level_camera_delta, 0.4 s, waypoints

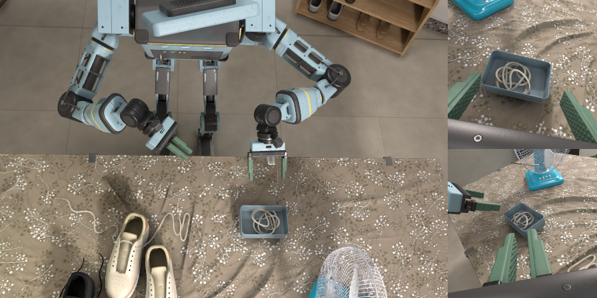R -11 1417 669, 80 37 -47, -51 0 -86, 15. L 263 1500 635, 6 63 -78, -100 1 -7, 100. Camera 1694, 7 90 44, 100 -8 0

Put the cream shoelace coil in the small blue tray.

done
